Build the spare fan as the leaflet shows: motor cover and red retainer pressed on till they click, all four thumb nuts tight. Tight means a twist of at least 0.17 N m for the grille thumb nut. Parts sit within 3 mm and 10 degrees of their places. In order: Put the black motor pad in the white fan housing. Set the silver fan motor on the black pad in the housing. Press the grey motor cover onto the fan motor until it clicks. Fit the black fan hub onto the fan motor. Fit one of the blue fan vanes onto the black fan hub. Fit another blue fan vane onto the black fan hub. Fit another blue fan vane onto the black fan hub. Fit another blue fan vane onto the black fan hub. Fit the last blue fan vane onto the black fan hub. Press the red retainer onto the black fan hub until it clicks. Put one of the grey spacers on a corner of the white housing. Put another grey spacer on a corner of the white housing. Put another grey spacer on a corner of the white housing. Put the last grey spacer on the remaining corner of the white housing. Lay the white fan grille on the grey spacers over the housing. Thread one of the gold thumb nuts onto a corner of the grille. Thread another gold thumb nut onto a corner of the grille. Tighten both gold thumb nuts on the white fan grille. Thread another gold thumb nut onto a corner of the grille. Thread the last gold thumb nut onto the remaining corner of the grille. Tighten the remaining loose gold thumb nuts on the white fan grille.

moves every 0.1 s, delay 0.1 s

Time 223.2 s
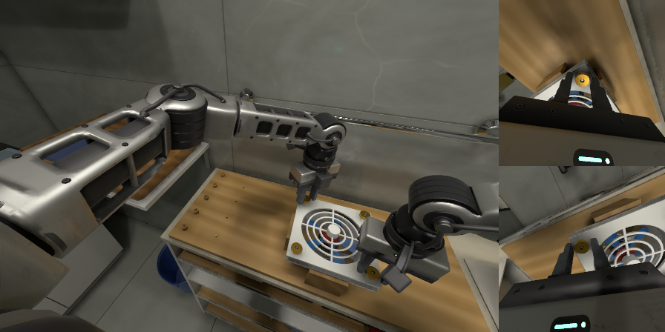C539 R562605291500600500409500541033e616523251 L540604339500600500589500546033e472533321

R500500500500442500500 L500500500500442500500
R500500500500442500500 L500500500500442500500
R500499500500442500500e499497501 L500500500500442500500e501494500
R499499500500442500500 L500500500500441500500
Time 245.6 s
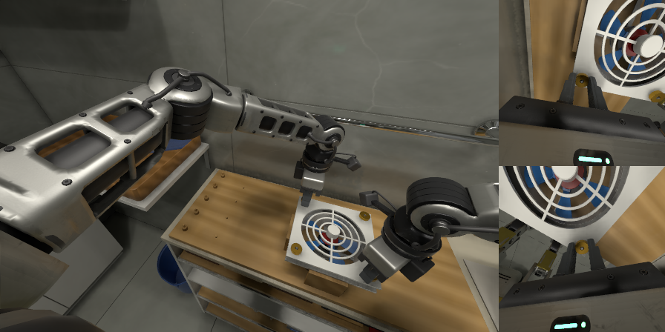C539 R562606291500600500589500546022e615521252 L540606339500600500466500406023e474528320

R500500500500535500500 L500500500500536500500
R500500500500548500500 L500500500500549500500
R500500500500553500500e500499500 L500500500500555500500
R500500500500554500500 L500500500500556500500
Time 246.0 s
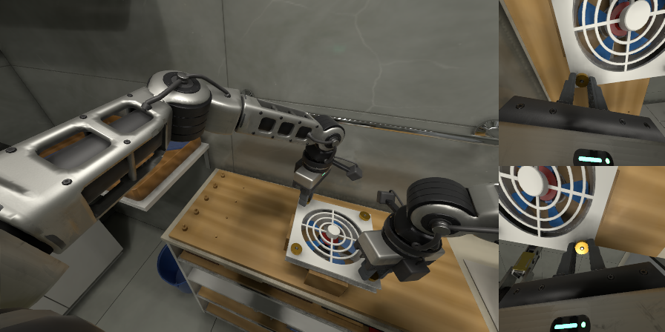C539 R562606291500600500600500498022e616522251 L540606339500600500425500434023e473529321

R499500500500555500500 L500500500500556500500
R499500500500555500500e499500501 L500500499500557500500
R499500500500554500500 L500500499500557500500
R499500501500554500500 L499500499500556500500
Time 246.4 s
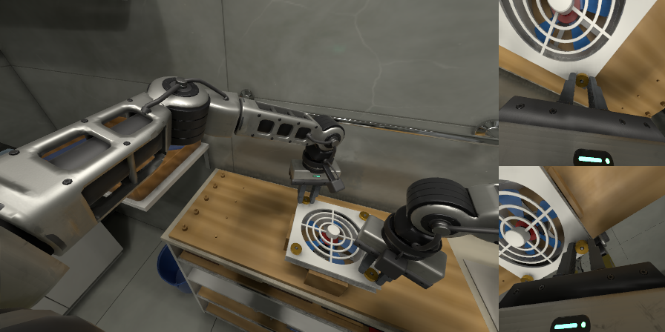C539 R562606291500600500567500426022e616522251 L540605339500600500401500513023e473531321

R499500501500555501500e500500500 L499500499500556500500
R499500501501555501500 L499500499500557501500
R499500501501555500500 L499500499500557501500
R499500501500555500500 L499500499500556500500
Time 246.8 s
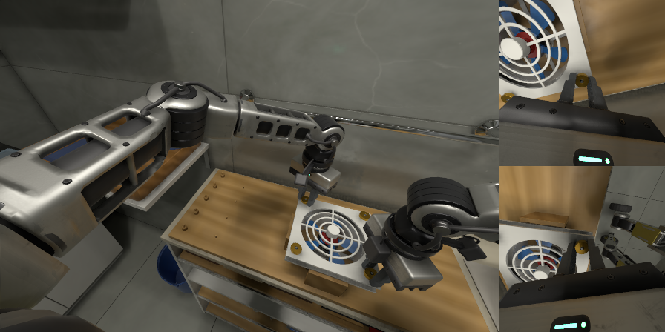C539 R562606290500600500491500400022e616522251 L540605339500600500445500583023e472533321

R499500502500554500500e500500501 L499500500500556500500
R499500502501554500500 L499500500500556501500
R499500502501555500500 L499500500500556501500
R500500502501555500500e499500500 L499500500500557500500
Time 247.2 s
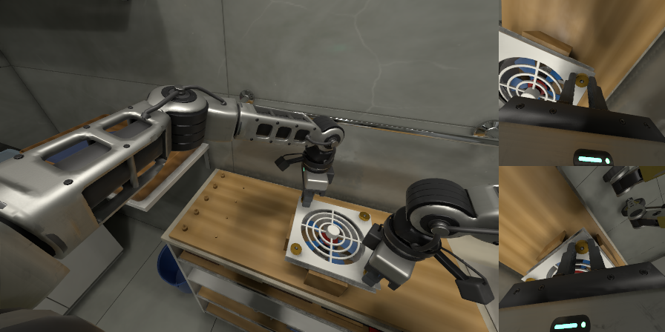C539 R562606290500600499421500439022e616524251 L540606339500600500526500597023e472534321

R500500502501555500500 L499500500500557500500e500499501
R500500502501555500500 L499500500500554501500
R500500502500555499500 L499500500500545501500
R500500503500553499500 L499500500500533501500
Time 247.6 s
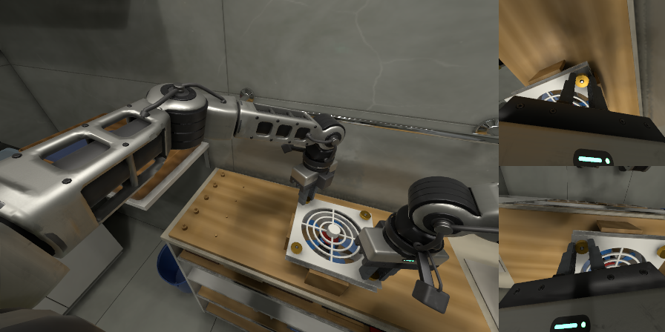C539 R562605290500600500401500516022e616523251 L540605339500600500589500546023e472533321

R501500502501544500500e500499500 L499500500500519500500
R500500502501533500500
R500500501500518500500
R499500500500506500500
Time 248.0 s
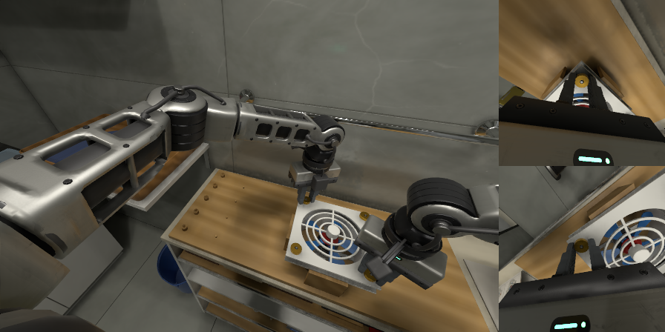C539 R562606291500600500431500572024e616524251 L540606339501600500598499517024e472534321

hold
hold
R499500500500516500500
R500500500500531500500
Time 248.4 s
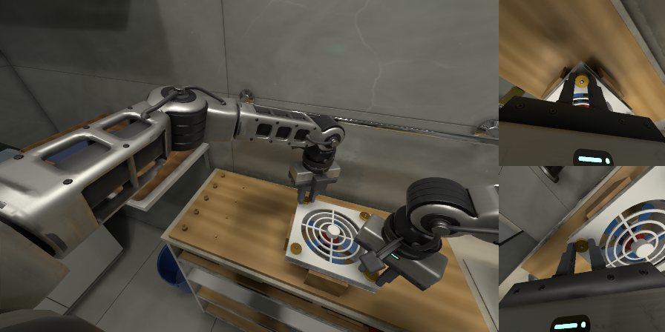C539 R562606291500600500435500576024e616524251 L540605339501600500599499517024e472534321

R500500500500535500500
R500500500500531500500
R499500500500519500500
hold
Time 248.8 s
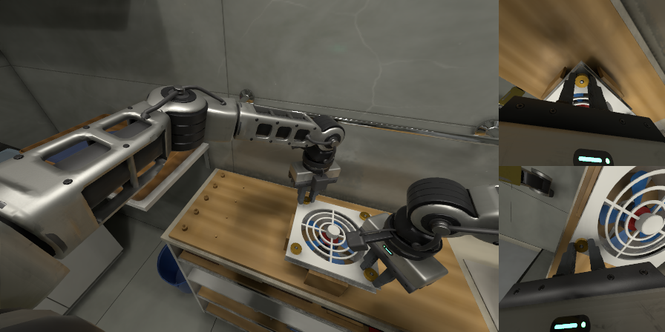C539 R563606290500600500475500597023e616525250 L540605339501600501599499517024e472534321

hold
hold
R500500501500501500510 L499500499499500501510
R500500501500501500509 L499500499499500501509
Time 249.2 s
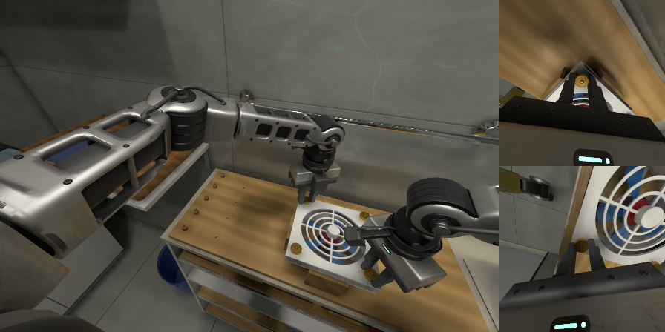C539 R562606290500600500481501598023e616525250 L540605339501600501599499517024e472534321

R500500500
hold
R500496499e500495499 L500497500
R500490500e499492499 L500490500
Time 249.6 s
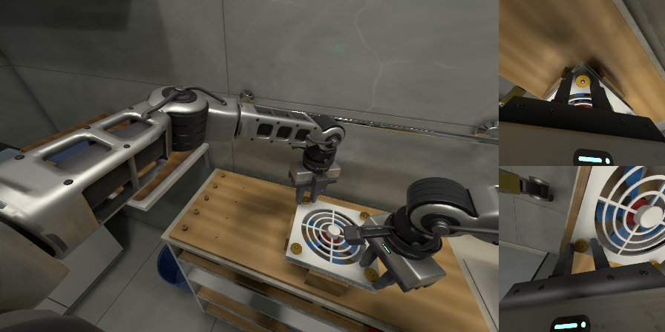C539 R563606290500600500482500598032e617525250 L540606339500600500599500517033e472534321

R507483498e504490490 L492484496
R520476494 L478480489
R532471490 L465478482
R539469488 L457477478
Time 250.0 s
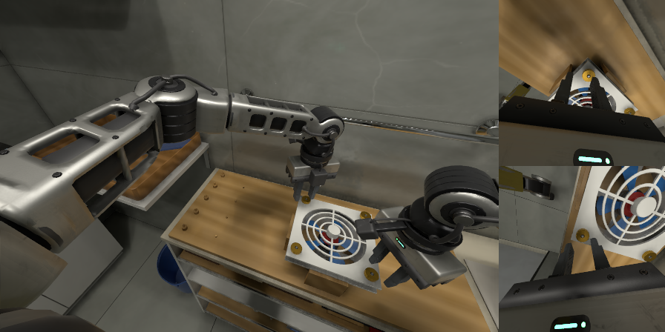C539 R567598289500600500482500598032e619521245 L536599337500600500599500517033e466530323

R543469487500500500500 L454476477500500500500
R544469486 L453476477
R540472487 L453475476
R533477489 L454475476
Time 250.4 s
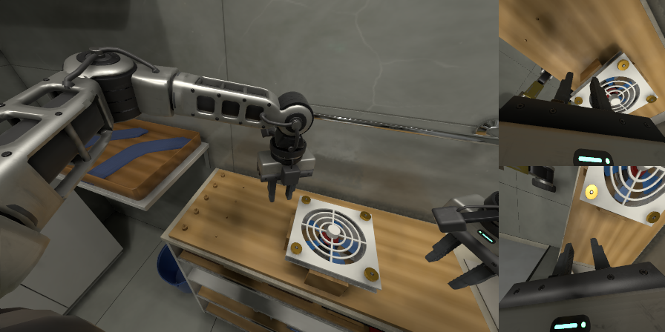C539 R584585284500600500481500598032e625520225 L516589327500600501599500517033e445522324

R522485492 L458477478
R509493496 L465481482
L476487488
L490494495
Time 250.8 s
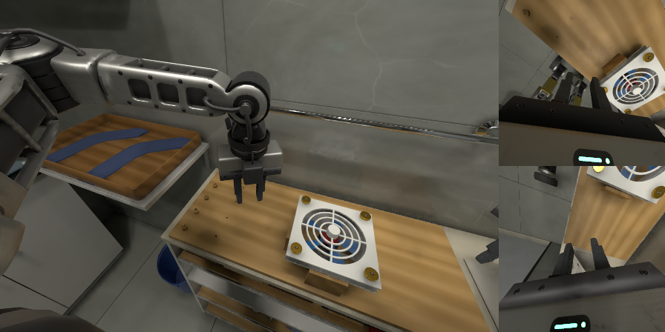C539 R594577280500600500481500598032e627521216 L499579318500600501599499517033e426518320

L498499499
hold
hold
hold
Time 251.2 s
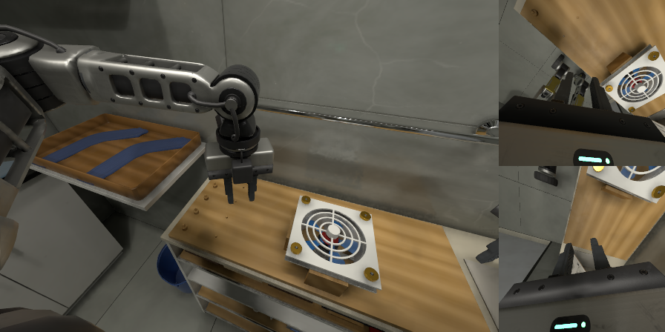C539 R594577280500600500481500598032e627521216 L496577316500600500599500517033e424517319

hold
hold
hold
hold
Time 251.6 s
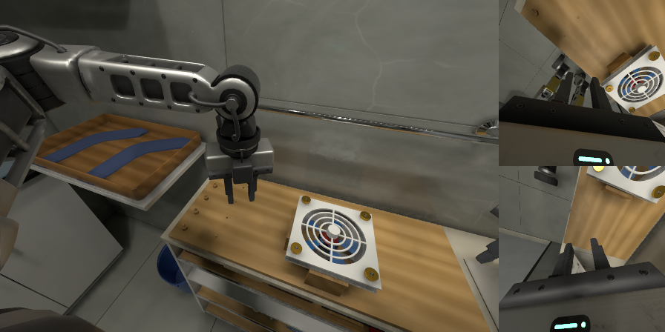C539 R594578280500600500481500598032e627521216 L496577316500600500599500517033e424517319

hold
hold
hold
hold
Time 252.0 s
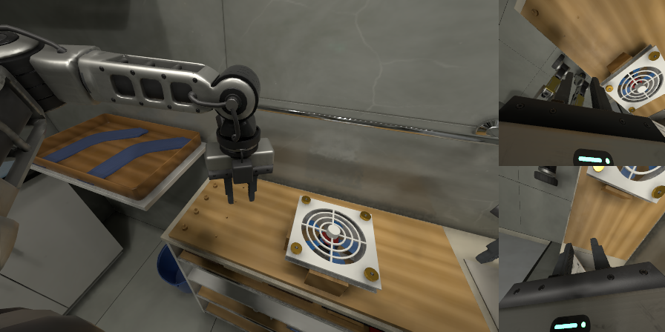C539 R594578280500600500481500598032e627521216 L496577316500600500599500517033e424517319

done
